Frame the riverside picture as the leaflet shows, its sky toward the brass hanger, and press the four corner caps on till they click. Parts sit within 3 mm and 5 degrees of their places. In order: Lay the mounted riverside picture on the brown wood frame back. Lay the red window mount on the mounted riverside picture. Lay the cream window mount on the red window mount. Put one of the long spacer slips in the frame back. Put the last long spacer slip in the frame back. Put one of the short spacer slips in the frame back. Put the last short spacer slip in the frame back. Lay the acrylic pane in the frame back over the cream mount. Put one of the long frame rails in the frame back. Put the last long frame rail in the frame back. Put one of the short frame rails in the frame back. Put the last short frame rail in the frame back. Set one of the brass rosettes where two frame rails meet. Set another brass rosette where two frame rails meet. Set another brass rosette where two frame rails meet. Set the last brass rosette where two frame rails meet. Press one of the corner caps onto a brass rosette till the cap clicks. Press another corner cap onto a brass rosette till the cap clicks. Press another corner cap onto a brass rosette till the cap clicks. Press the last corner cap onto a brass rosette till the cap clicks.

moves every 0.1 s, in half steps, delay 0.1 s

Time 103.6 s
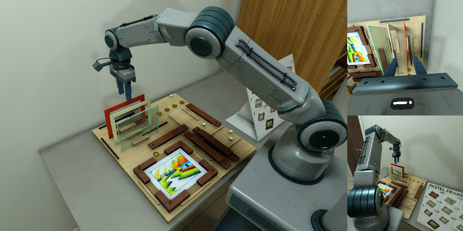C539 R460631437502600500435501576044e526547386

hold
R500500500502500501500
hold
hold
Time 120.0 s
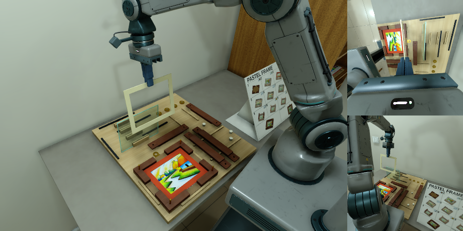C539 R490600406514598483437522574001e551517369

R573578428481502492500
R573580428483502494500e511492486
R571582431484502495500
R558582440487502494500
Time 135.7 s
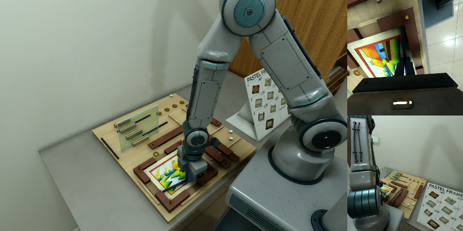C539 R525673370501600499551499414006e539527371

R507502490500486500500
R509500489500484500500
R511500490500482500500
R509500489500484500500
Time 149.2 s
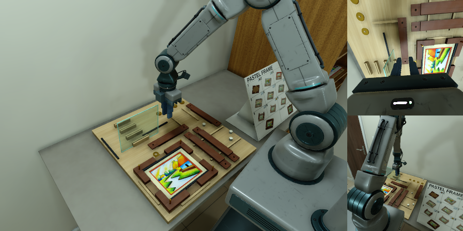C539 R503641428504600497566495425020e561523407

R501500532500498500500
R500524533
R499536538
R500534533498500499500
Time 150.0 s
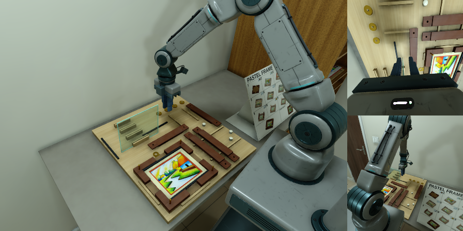C539 R503648441505600496567494426020e559531415

R494532520
R489538517500500500500
R489552517
R485560519
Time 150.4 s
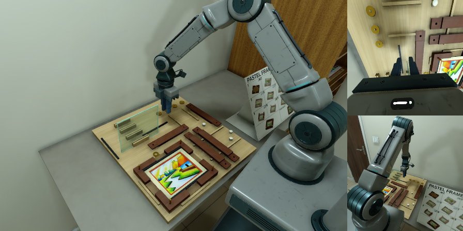C539 R501656446505600496567494426020e555537420

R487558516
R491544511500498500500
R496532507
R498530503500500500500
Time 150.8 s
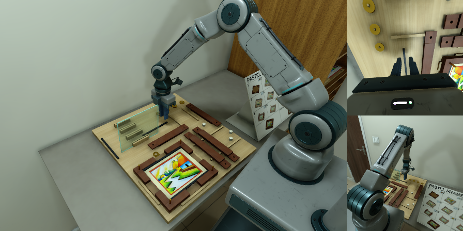C539 R499668449505600495568493427020e550547425

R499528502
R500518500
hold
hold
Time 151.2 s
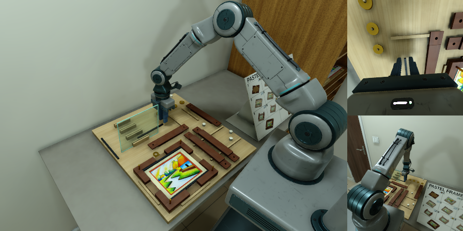C539 R498672450505600495567493426020e549549426

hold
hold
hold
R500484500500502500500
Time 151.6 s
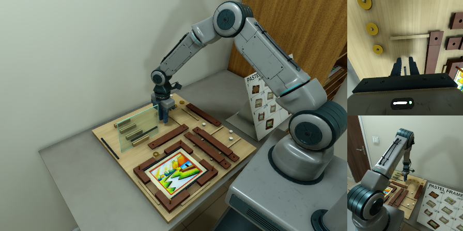C539 R498672449505600495567493426020e549549426

R500464500500506500500
R498432499500514500500
R498414499500520500500
R497418498500520500500
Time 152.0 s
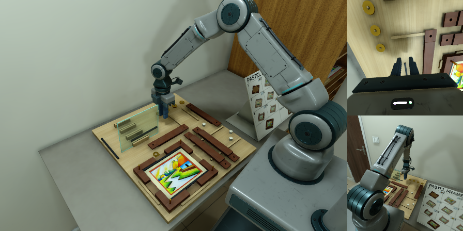C539 R498663449505600495562493422020e551545424

R498438499500518500500
R497464498500520500500
R497482498500526500500
R496490495497542501500
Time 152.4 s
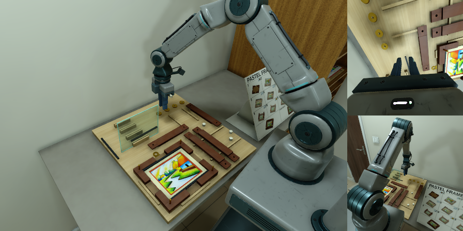C539 R498651449504600495548494413020e554537419

R495486497497558501500
R495482497497570501500
R493480496497574501500
R494480494497576501500
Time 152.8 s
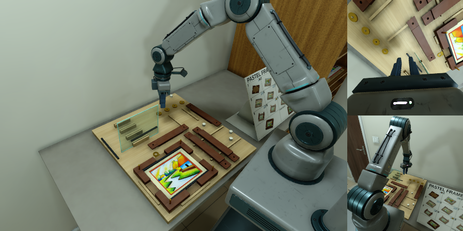C539 R497649448501600492512492401020e554535417

R493480493496576500500
R492480495494576498500
R493480496494576498500
R495482497494572498500
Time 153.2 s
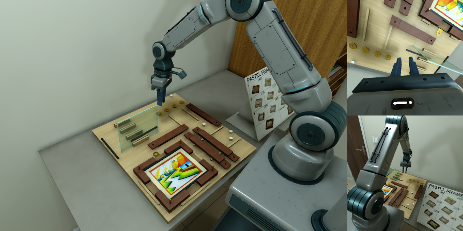C539 R495645447497599490459490409020e553532412

R494482494494566498500
R495488497494550498500
R497492498497536498500
R498492499497530498500
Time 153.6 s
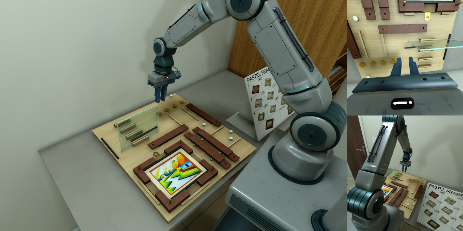C539 R494642446493599489426487434020e552530409

R497490498496536500500
R495488497494550498500
R494486494491564496500
R493484493489572495500
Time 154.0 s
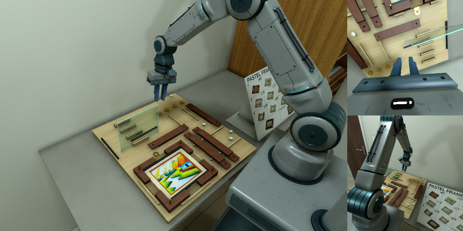C539 R493639446491599487407487465020e551529406

R493486496489574495500
R493490496489576495500
R493494496486576496500
R494498494486576496500
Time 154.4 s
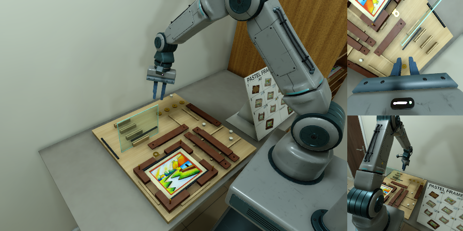C539 R492637445488598485401489511020e550529403

R493508496484574495500
R493532496485570493500
R493560496487562494500
R498594496491542496500
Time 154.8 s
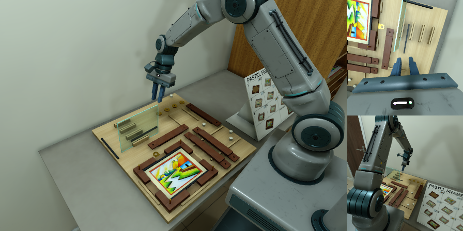C539 R490643444483597483422498563020e546531402

R498618499494524498500
R500622500497514498500
R498608499498510499500
R501574498500506500500
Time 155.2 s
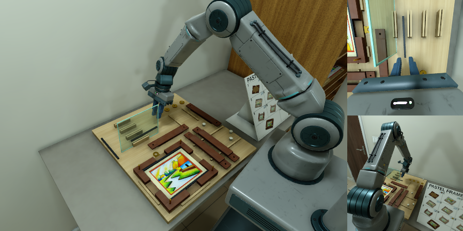C539 R490666443483597482431501573020e539544409

R502544501
R502518501
R500506500
hold
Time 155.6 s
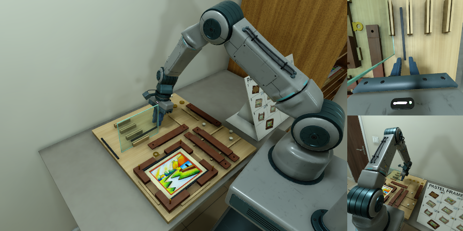C539 R490672443482597482432501573020e538547411

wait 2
R499508497500502500500
R498518496499502502500
R497524493
R495522497
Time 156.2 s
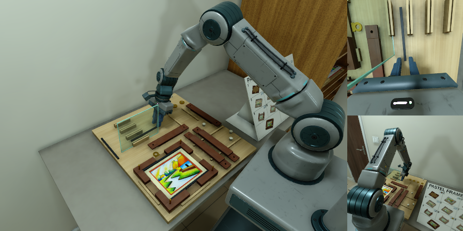C539 R490674443482597482433501574020e537548412

R498514496
hold
hold
hold
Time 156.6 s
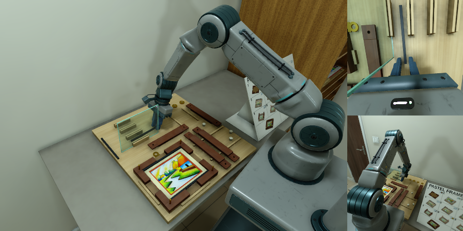C539 R490677442481597482433501574020e537550413

hold
R500500500500500500480
hold
hold
hold
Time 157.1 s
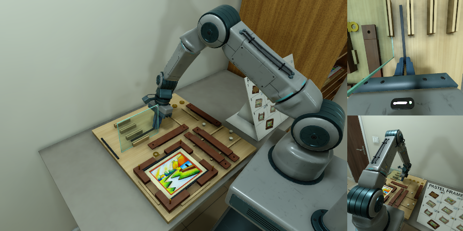C539 R490677442481597482433501574006e537550413

R500498500
R502488504
R504476505
R505470503
R504466500
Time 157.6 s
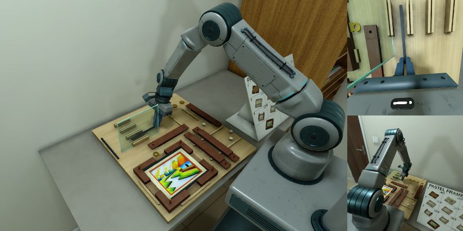C539 R490674443481597482433501574006e537549412

R506444502500498500500
R509414504500496500500
R511386505501494498500
R515374503501492498500
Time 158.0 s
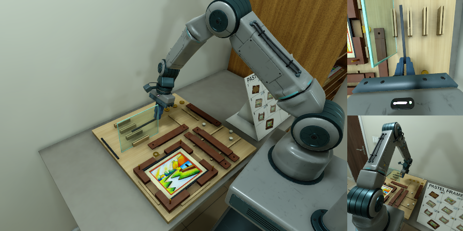C539 R492657444482597482431500572006e543538407

R517376504501492498500
R517388504500492500500
R516420505500494500500
R514452504500494500500
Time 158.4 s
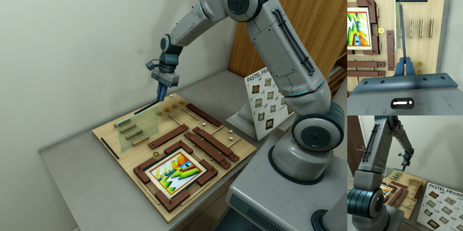C539 R495635444483597482427500569006e551527400

R516480505501492498500
R520492506501490498500
R522496507501490498500
R523498508500490500500
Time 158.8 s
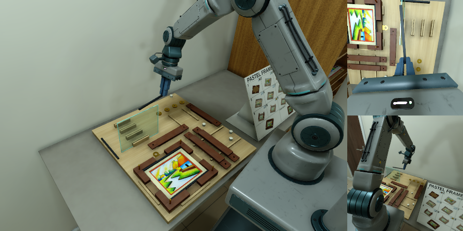C539 R498632445484597482424500565006e553525400

R523498508500490500500
R524500506500490500500
R523498505501490498500
R523500505501490498500
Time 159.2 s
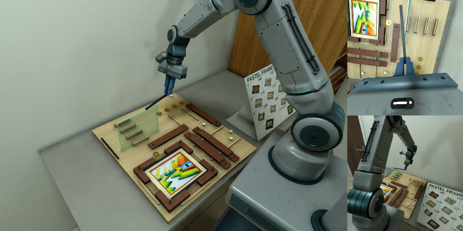C539 R504632447486597481419500558006e555524401

R523502508501490498500
R522506502500488500500
R512512482503482499500
R501522455503474499500
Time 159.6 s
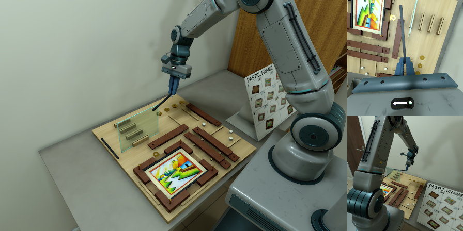C539 R508633447488597480414500551006e557523402

R487534420501462498500
R480544399501454498500
R475548384501448498500
R475548377501446498500
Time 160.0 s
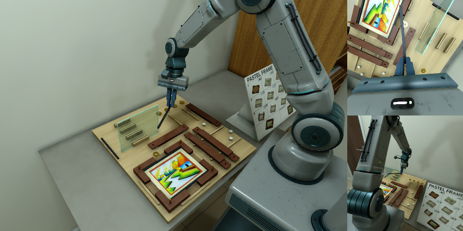C539 R505640431494598479404500527006e555523398

R475550377498446499500
R474554378497446498500
R475562384496448500500
R476570389496452500500
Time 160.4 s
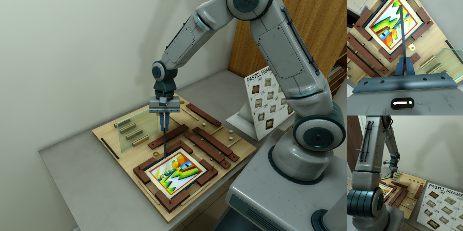C539 R499652403505597478401501485006e545527391

R480574399494458501500
R483572413496462500500
R489558440496474500500
R495542468497488501500
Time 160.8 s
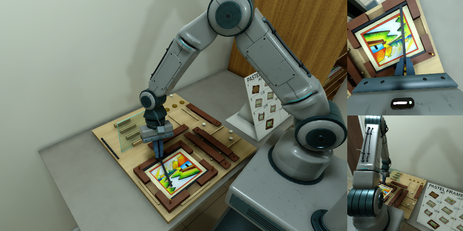C539 R496666386512597477409501460006e535535388

R499520490499496502500
R501506498
R500500500500500500500
hold
hold
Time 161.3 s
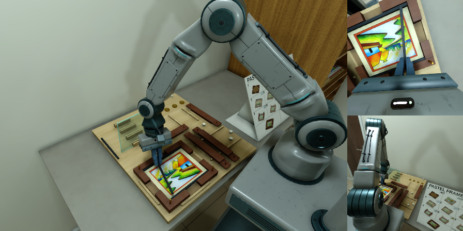C539 R496669384511596476409500458006e534537388

hold
R501506503
R501512503500498500500
R501516503
R500514500
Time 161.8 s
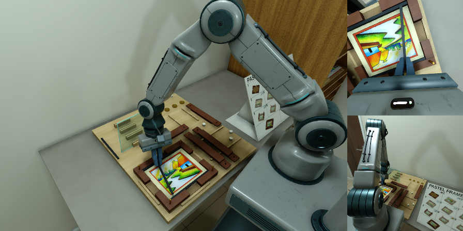C539 R496671385512596476410500457006e533539389

R493510496499494502500
R487506491499486502500
R481502485500480500500
R477500480500476500500
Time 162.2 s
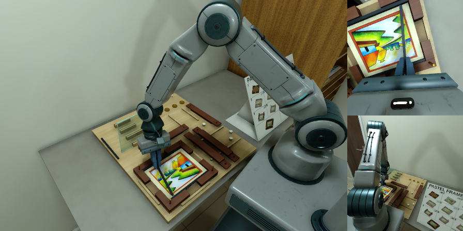C539 R494672384512596476412500453006e531540389

R475500479500474500500
R476500482500476500500
R479502484500480500500
R485502486500486500500
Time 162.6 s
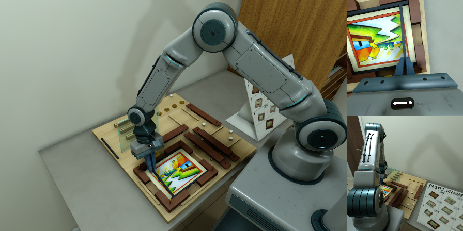C539 R489673380516596479422500438006e528543385

hold
R498500499500498500500
R500500500
hold
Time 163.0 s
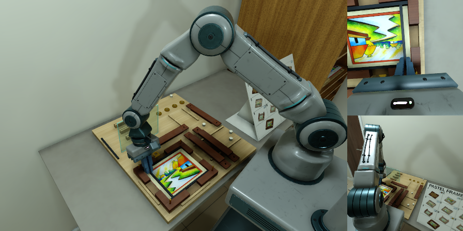C539 R488673379517596480425500434006e527544384

hold
R500500500500500500510
R500500500500500500507
hold
hold
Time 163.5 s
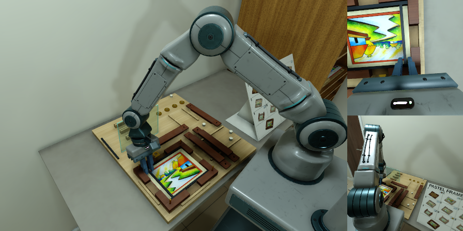C539 R488673378517596480425500434013e527544384

R512500489
R531500467
R546500447
R551498440
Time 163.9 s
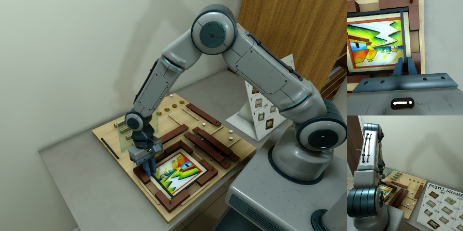C539 R491673374517596480425500434013e528543383

R539498451
R512500467
R491500480
R483500486
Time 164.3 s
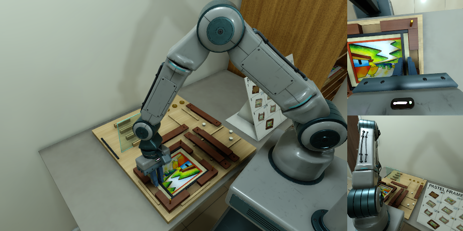C539 R496673365517596480425500434013e529539378

R488500490
R492500495
R497500498
hold
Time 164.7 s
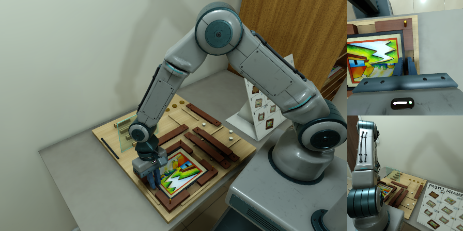C539 R495673364518596480425500434013e528540377

R500500500
R503500502
R501492506
R497480508
R483462520502500501500
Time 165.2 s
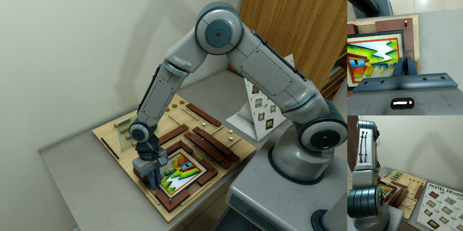C539 R495672365517596480425500434013e529539377

R463446535505500503500
R440432552507500504500
R429426561509500504500
R423424567511500505500
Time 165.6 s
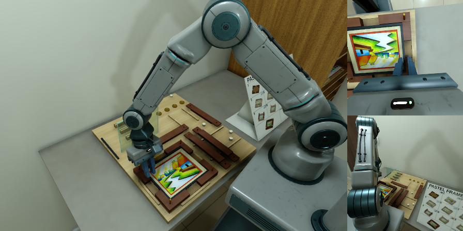C539 R488663371516597483425500434013e532536377

R423424567511500505500
R423424567511500505500
R422424569511500505500
R421430566511500505500
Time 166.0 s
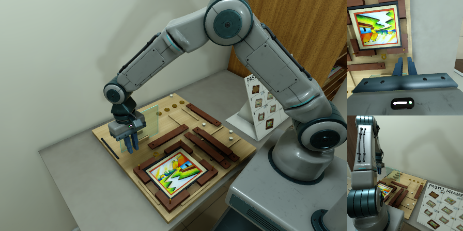C539 R473647384513599490425503434013e533535378

R424440565513500506500
R436458554510500507500
R452476541507500504500
R466494530505500503500
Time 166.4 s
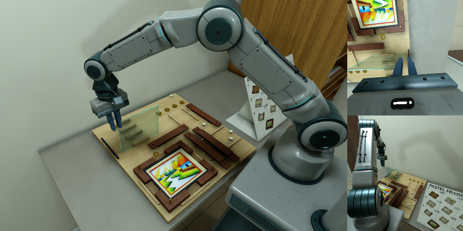C539 R457635397509600498424505435013e530539379

R472508525
R472530525503500502500
R470564528505500503500
R470596528505500503500
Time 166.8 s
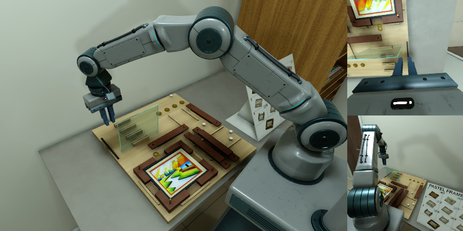C539 R450637403507600501424506435013e524548382

R474616521503500502500
R479618517503500502500
R484614514503500502500
R488592511
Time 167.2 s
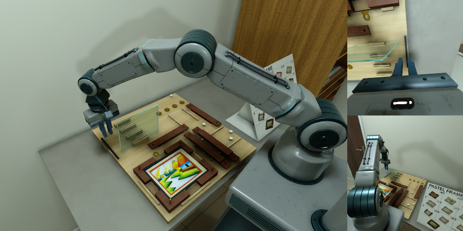C539 R445660408506600503424507435013e517564384

R495564508
R498534503
hold
hold
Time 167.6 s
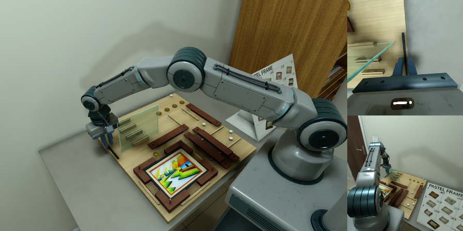C539 R444672409506600504424507435013e515571385

hold
hold
R502500501
hold
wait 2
